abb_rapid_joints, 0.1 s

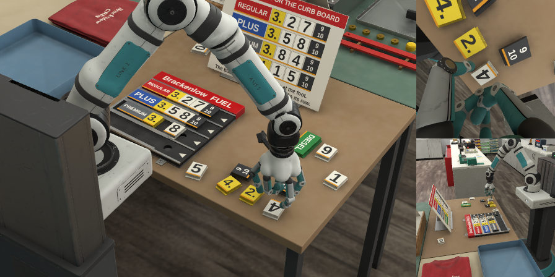R joints 51 29 118 2 34 34, 349 -356 54, 1 2 -100, 6 -100 -2, 58, tips 0 -45 147, -20 7 93, 19 27 146, -19 26 147, 13 4 121. Torso joints 665. Base. Camera -823 -895 1280, 65 42 -63, 54 -84 0
MoveAbsJ [51.4,28.9,117.7,1.6,34.0,33.8], vmax, fine, tool0;
g_MoveTo 57.7;
Set_thumb [0.0,-45.4,146.7];
Set_index [-20.1,6.6,92.7];
Set_middle [19.2,26.7,146.5];
Set_ring [-19.0,26.1,146.6];
Set_little [12.8,4.4,120.9];
Set_torso [665.3];
Set_base [0.0,0.0,0.0];

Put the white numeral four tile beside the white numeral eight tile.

MoveAbsJ [52.1,30.8,116.4,1.3,33.3,33.0], vmax, fine, tool0;
g_MoveTo 57.9;
Set_thumb [0.0,-46.1,146.5];
Set_index [-20.1,6.3,93.3];
Set_middle [19.4,27.0,146.7];
Set_ring [-18.4,26.1,146.8];
Set_little [14.5,4.8,119.0];
